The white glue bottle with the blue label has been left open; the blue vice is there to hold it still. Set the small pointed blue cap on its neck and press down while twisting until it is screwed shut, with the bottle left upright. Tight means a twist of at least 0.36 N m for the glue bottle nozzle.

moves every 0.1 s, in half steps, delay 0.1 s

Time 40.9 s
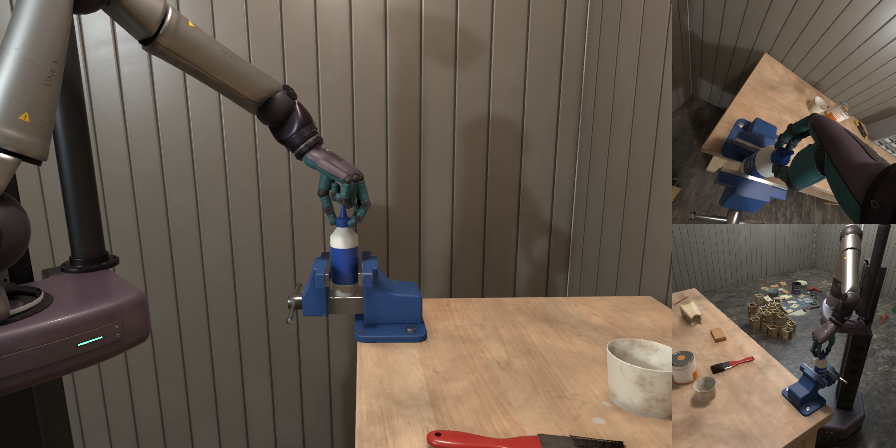C512 R504547467499600501596501472018t515529624i525562625m506563625r490542556l478542551e419452417

R494500501498568500500
R494500501498550500500
R494500501498536502500
R494500501498530502500
R494500501498528502500
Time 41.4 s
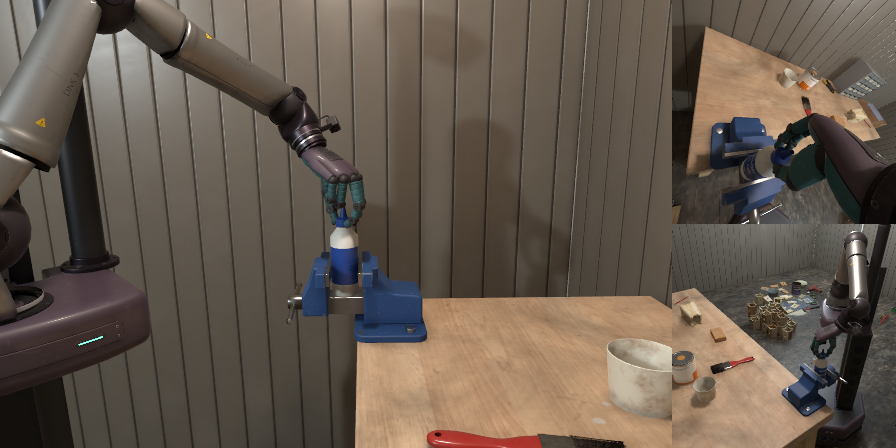C512 R504547467501600501577500436018t514529624i526561625m506563625r490542556l478542551e422457426

R494500501498528500500t509535485r500501500
R494500499500528500500
R494500499500526502500
R492500499500526502500
R492500499500526502500
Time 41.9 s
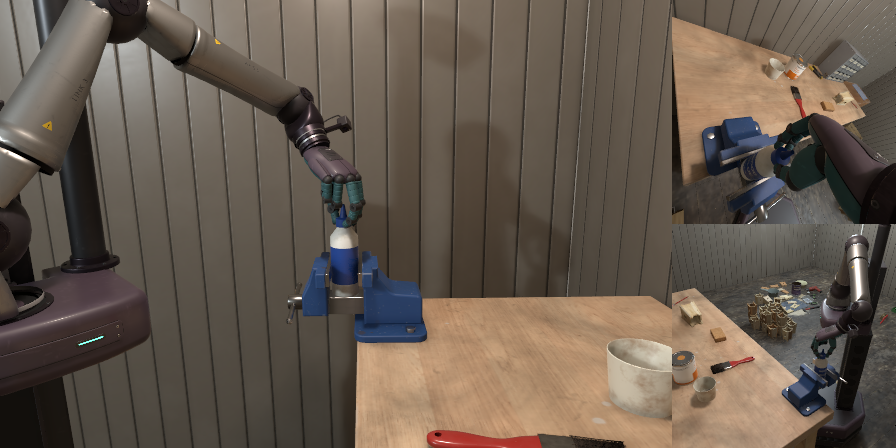C512 R504547467501600500564500423018t512529623i526561625m507564625r490543556l478542551e424460430

R492500499498528502500t512535484i494480491m499481491
R492500499498528502500
R492500499498528502500
R490500499500526502500
R490500501500526502500t514535484i498479491
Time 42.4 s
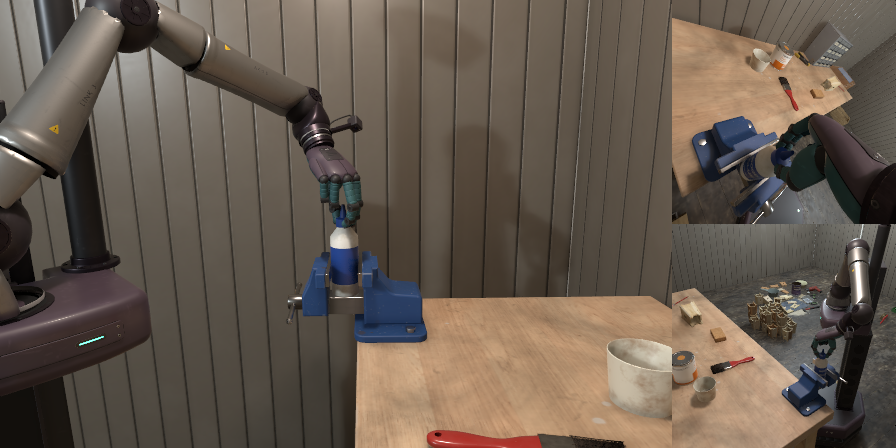C512 R504547467501600500549500413019t511529623i522563625m508564625r490543556l478542551e426463433

R490500501500526502500
R490500501500526502500
R492500501500526502500t515535484i495479491
R494500501500526502500
R492500501500526502500t517535484i494478491m497480491
